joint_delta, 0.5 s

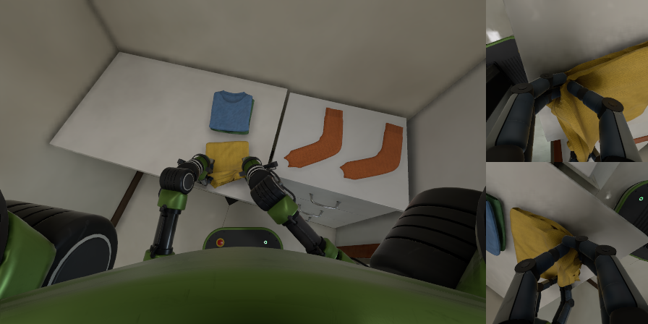R joints -44 -24 129 -27 -49 -150, 377 -18 840, 34 12 -93, -87 -33 -36, 0, tips 0 -5 142, 12 2 143, -12 11 146. L joints -9 -27 128 16 -52 164, 379 131 801, 14 -13 -98, 91 -37 18, 0, tips 0 8 141, 12 -9 144, -12 -10 144. Torso joints 590. Base. Camera 90 0 1572, 41 0 -91, 0 -100 0

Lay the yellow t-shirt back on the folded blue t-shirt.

Rt500514493i500492496m500485493 L503490498516530478499t500486494i500512496m500514496 B500500500
